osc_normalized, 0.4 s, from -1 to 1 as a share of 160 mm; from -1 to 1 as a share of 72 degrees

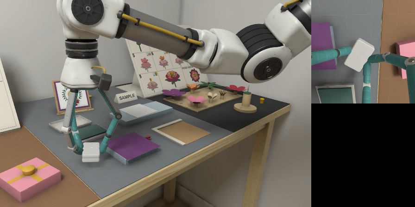R 490 155 38, 1 0 -100, 57 82 0, 26, tips 0 -30 199, 5 13 195, -7 13 196. Base. Camera 44 435 329, 63 -70 -33, -73 -68 4

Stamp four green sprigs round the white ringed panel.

[0.347, -0.221, 0.027, -0.016, 0.004, 0.390, 0.87, 0.000, -0.027, 0.006, 0.035, 0.008, 0.011, -0.036, 0.010, 0.011, 0.000, 0.000, 0.000]
